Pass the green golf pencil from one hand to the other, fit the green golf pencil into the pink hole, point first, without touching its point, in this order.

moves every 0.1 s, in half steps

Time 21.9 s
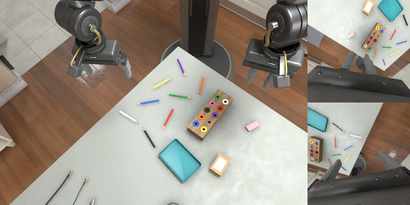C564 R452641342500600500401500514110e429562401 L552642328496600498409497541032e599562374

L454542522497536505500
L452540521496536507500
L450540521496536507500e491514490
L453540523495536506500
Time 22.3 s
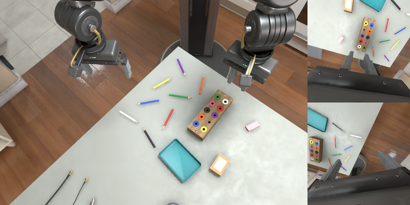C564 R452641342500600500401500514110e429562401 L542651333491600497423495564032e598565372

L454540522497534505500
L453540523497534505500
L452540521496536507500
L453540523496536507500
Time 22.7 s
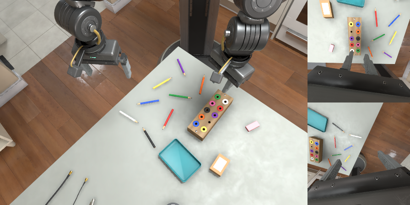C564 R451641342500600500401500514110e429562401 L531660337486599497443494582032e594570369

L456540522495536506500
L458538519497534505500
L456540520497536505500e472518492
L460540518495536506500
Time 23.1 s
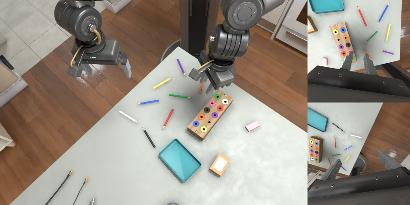C564 R451641342500600500401500514110e429562401 L522669342482598499467495594032e588575367

L462540520495536506500
L464540519498534507500
L467538514496534507500
L471538513495536506500
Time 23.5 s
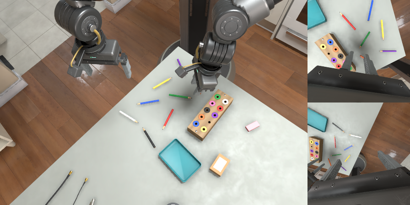C564 R452641342500600500401500514110e429562401 L514677345478597502493497600032e583580365

L472536513495536506500
L476534511497532505500
L481532508497530505500e480516498
L487528506497524503500
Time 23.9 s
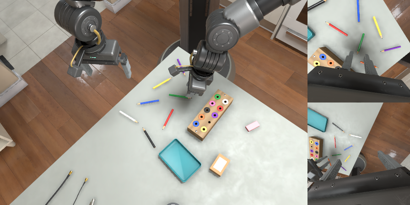C564 R452641342500600500401500514110e429562401 L510685347476597505517499599032e579585364

L490522503497516503500
L494516502499508502500
L496510501
hold
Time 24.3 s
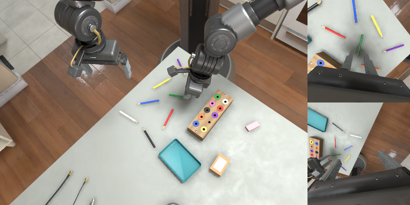C564 R452641342500600500401500514110e429562401 L509688348475597506523500597032e577587363

L500502500500500500500
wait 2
L501500502
L499510502
L495520504
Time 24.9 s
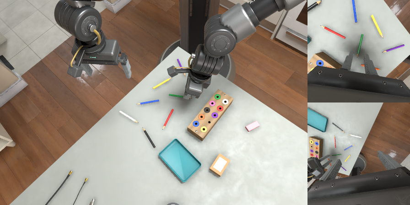C564 R452641342500600500401500514110e429562401 L508689348475597506523500597032e577588363

L490534503
L490540503
L490538503
L494528502
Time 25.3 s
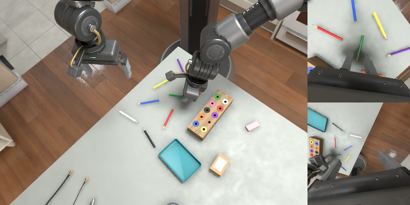C564 R451641342500600500401500514110e429562401 L506696348475597506523500597032e574594362

L497518503e498526494
Le505520494
L500502500
hold
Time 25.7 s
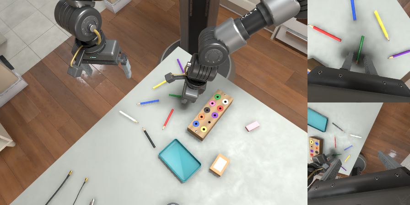C564 R452641342500600500401500514110e429562401 L506699349475597506523500597032e575598361

L500500500
hold
L500500500500502500468
hold
L500500500500500500500
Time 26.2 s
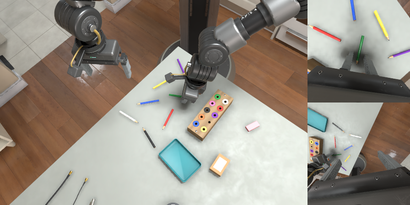C564 R452641342500600500401500514110e429562401 L506699349475597506523500597032e575598361

hold
hold
hold
hold
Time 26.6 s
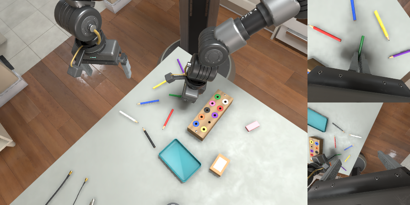C564 R452641342500600500401500514110e429562401 L506699349475597506523500597007e575598361

hold
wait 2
R506502500499498498460 L500488500
R516504499496496495460 L502472499
R532508496493492490460 L503452497498496507500
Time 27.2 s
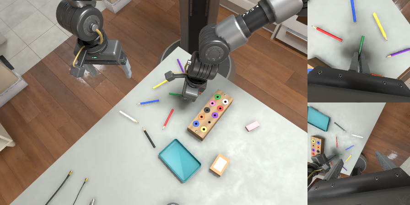C564 R454642342502600498401503512090e428562401 L506695348474596506523500597006e575596361

R548512494489490485460 L504438493498490515500
R558512493486488481460 L505440490497486524500
R563510494486488481463 L507448488496484528500
R563510494486488481500 L507458488497482530500e581498498
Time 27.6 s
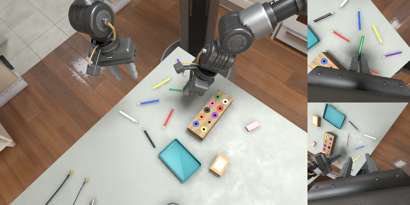C564 R466645340516598490401516503033e423566401 L507683346457590499512506599006e589592360

R561510494486488481500 L509462487495482531500
R561510496486486481500e482522497 L510468484495482531500
R561510496488486481500e484522496 L512472484495482533500
R563510494488486481500e486526494 L513478481495482533500
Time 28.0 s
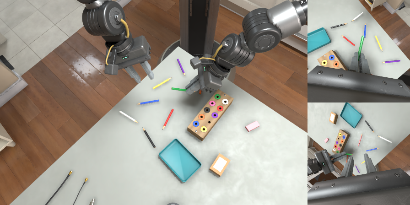C564 R479647339530594482405529491032e419571400 L509676343438578489496511599006e606595361

R561510494485488479500e485530492 L515482481495480531500
R559510495485488479500 L515484481495480531500
R555512496488488481500 L515484481495482531500
R556514493488486481500 L515488481495482533500
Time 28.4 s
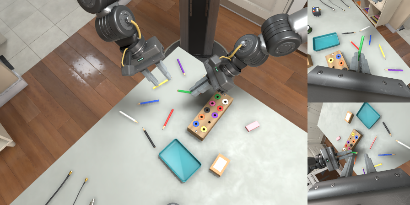C564 R492649338545586477411541479032e417578398 L513673339425562477479511597006e621604362

R556514491486486481500 L515490481495482533500
R552518493486488481500 L517492480495482531500
R548518492486488481500e496540487 L516492483495482531500
R541520492486488481500e497538489 L512492486494482529500
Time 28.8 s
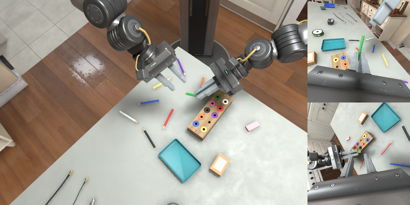C564 R503653336558577474420549466032e416586395 L516671335417543464464508593006e632617366

R535520491489490485500e497538489 L511490488495484525500
R527518494492492488500 L510492491496488520500
R519514494 L506494494496492516500
R511510497497498497500 L501498498498496509500
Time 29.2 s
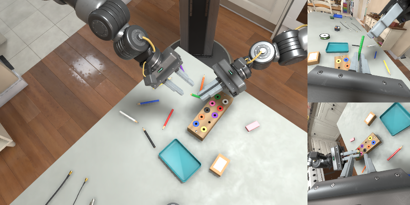C564 R509657334565571473425553460032e416593393 L518670333415530456456505590006e636626369

R506506498 L502498499499498504500
L500500500
hold
hold
hold
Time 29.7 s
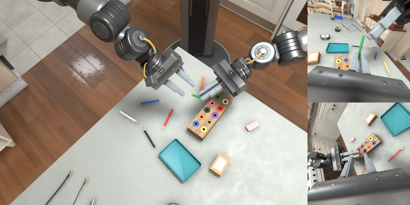C564 R509657334565571473426553459032e416594392 L518670333415529456455505589006e637628369

R506506494502500499500
R515514489
R523524487502500499500
R527530486
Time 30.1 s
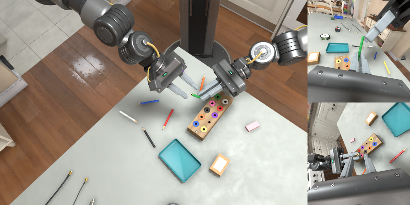C564 R512660332565571474426554460032e419596390 L518670333415530456455505589006e637628369

R526528488
R520520492
R511512497
R504504499
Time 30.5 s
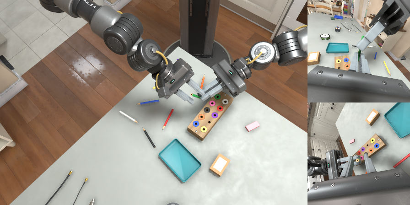C564 R516665330565571474426554460032e423599387 L518670333415530456455505589006e637628369

hold
hold
R500500500500500500468
hold
hold
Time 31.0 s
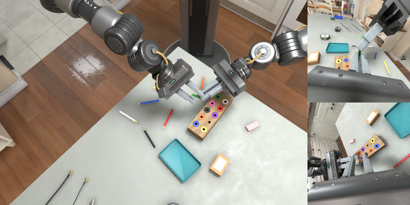C564 R516665330565571474426554460016e423600387 L518670333415529456455505589006e637628369

R501500502
hold
hold
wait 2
L500498500500500500526
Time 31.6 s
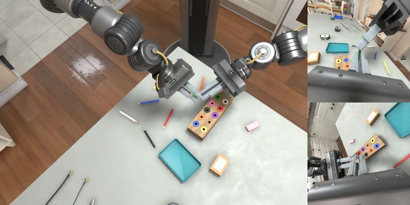C564 R516665330565571474426554460006e423600387 L518670333415530456455505589006e637628369

hold
L500500500
R500500500
hold
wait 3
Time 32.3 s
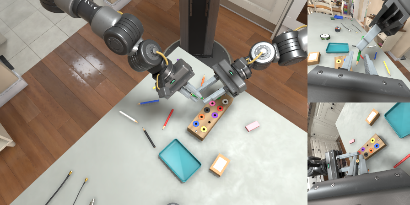C564 R516665330565571474426554460006e423600387 L518670333415529456455505589032e637628369

R502500501 L519494509e519490509
R504502501499500502500 L543488516e539482519
R512504505495498510500e523482493 L565486522505502494500
R519504509491496517500 L577488520510506491500
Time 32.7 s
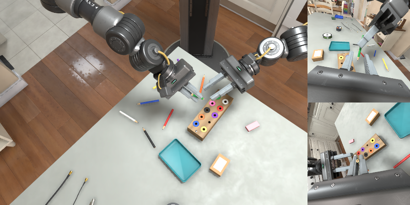C564 R517666331564572473424551459006e425598386 L526668336415531457456504590032e644624373

R528506510489496524500 L584492516513510488500
R533512513487496527500 L585500512516512483500
R535514512486496529500 L580500507516512483500
R533516513484496530500 L571500506514510485500
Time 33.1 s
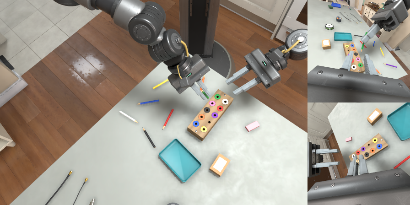C564 R524668333550581468418532452006e437591383 L544667338417544467463499593032e657614382

R530516510486496529500 L554500507513508488500e522468525
R526518509486496529500e582468494 L539500505509506489500
R519518507489496526500 L521500502506504492500
R512516505490496522500 L509500502
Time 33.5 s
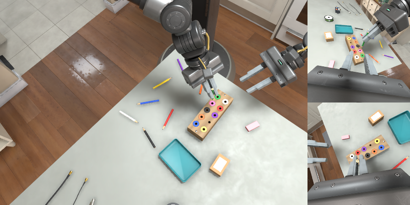C564 R530672335533586461415509448006e454585382 L553667339419552474467495594032e661609386

R507518504492498515500
R502514501494498508500
R500510500
R500506500501500502500
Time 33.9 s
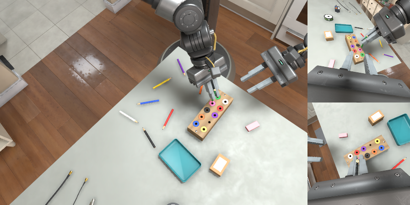C564 R531675335527586458416500446006e459586381 L553667339419553474467495594032e661609387

hold
hold
hold
R501502502
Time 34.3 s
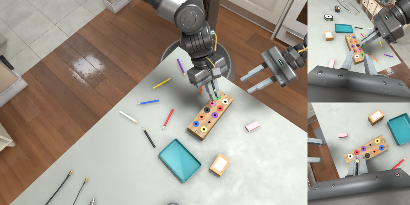C564 R531675335527587458416500446006e460586381 L553667339419553474467495594032e661609387

R501506502
R500510500
R500510500
R500510500
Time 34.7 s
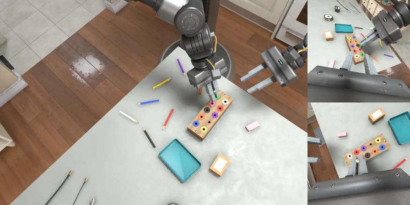C564 R531677335527587458416500446006e460587381 L553667339419553474467495594032e661609387

R500510500
R500510500
R500510500
R500510500
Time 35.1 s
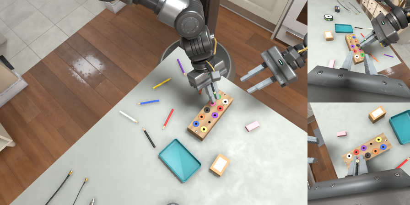C564 R531679335527587458416500446006e460589380 L553667339419553474467495594032e661609387

R500510500
R500510500
R500510500
R498510501
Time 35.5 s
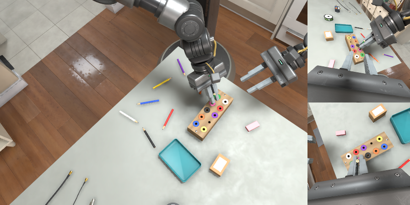C564 R531682335527587458416500446006e460591380 L553667339419553474467495594032e661609387

R499510502
R499510502
R501512502
R501510502
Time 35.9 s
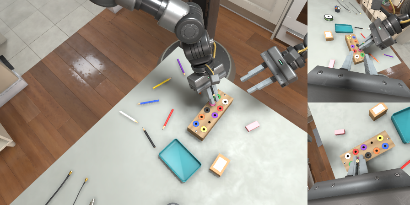C564 R531684335527586458416500446006e461592379 L553667339419553474467495594032e661609387

R499508502
hold
hold
R500500500500500500500
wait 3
R500500500500500500526
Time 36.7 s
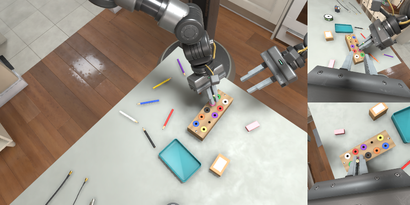C564 R531684335527586457416500446006e461593379 L553667339419553474467495594032e661609387

hold
hold
hold
hold
hold
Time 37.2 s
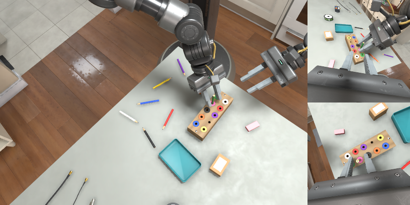C564 R531684335527586457416500446032e461593379 L553667339419553474467495594032e661609387

R495492506
R491480511502500499500
R485458521
R480438531
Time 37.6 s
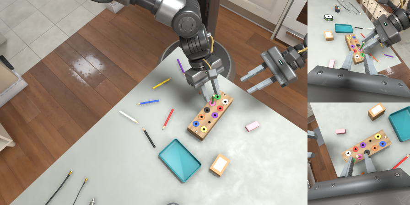C564 R529678338527587458416501446032e458589380 L553667339419553474467495594032e661609387

R479426534e473438523
R479424534e475434527
R480428531e475440528
R481438527
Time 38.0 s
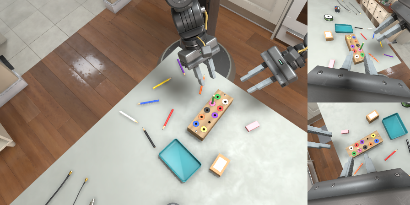C564 R524663345527586458416500446032e452576386 L553667339419553474467495594032e661609387

R489458518
R493478511
R497492505
hold
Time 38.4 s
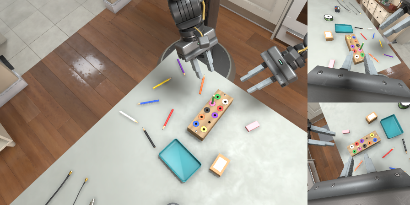C564 R523658347527587458416501446032e449572388 L553667339419553474467495594032e661609387

hold
hold
hold
hold
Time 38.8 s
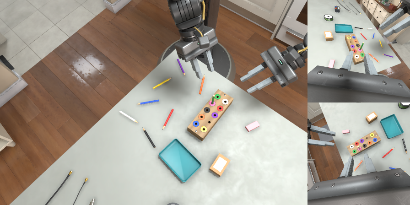C564 R523658347527587458416501446032e449572388 L553667339419553474467495594032e661609387

hold
hold
hold
hold
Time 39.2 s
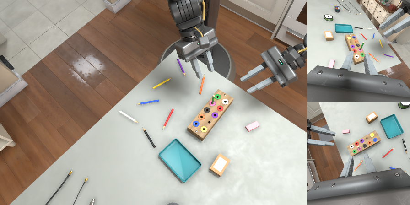C564 R523658347527587458416501446032e449572388 L553667339419553474467495594032e661609387

done
